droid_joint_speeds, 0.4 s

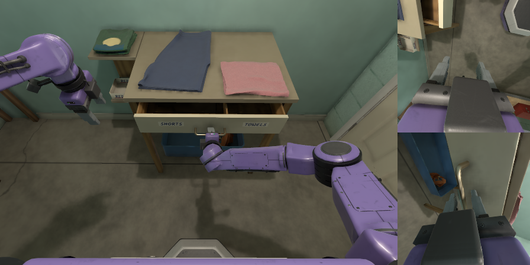R joints 66 21 70 87 -158 -76 39, 596 -51 713, 85 0 -53, 53 0 85, 36. L joints 127 63 55 106 -52 -94 -24, 513 313 962, 14 0 -99, -99 1 -14, 66. Torso joints 699. Base. Head 0 55. Camera 123 0 1404, 57 0 -82, 0 -100 0

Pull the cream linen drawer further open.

[0.02, -0.02, -0.03, -0.02, 0.00, 0.02, 0.02, 1.00, -0.01, 0.00, 0.00, 0.00, 0.00, 0.01, 0.00, 0.30, 0.002, 0.000, 0.000, 0.000, 0.00, 0.00]
